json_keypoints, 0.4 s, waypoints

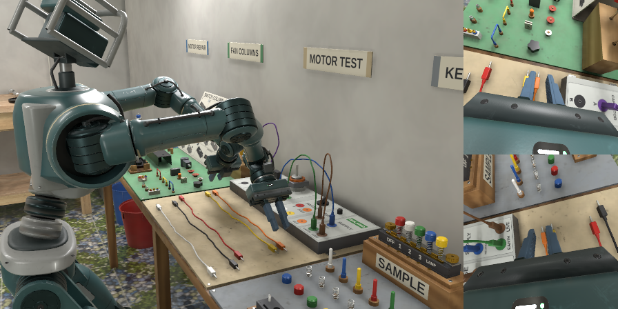R 507 -216 65, 0 -70 -71, -100 0 0, 22. L 502 233 66, -1 70 -71, 100 1 0, 22. Base. Camera -63 -1224 572, 38 89 -26, 92 -40 -1
{"right": {"points": [506.3, -132.0, 150.3, 527.7, -216.2, 64.9, 486.0, -216.4, 64.8]}, "left": {"points": [502.9, 148.4, 151.3, 523.0, 233.2, 66.2, 481.2, 232.7, 66.1]}, "base": [0.0, 0.0, 0.000]}

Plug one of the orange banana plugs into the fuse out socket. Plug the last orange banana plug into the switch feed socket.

{"right": {"points": [506.4, -131.1, 145.9, 527.9, -215.7, 60.8, 486.2, -215.9, 60.8]}, "left": {"points": [503.0, 147.7, 146.0, 523.2, 232.5, 61.0, 481.4, 232.1, 61.0]}, "base": [-0.4, -0.2, 0.000]}
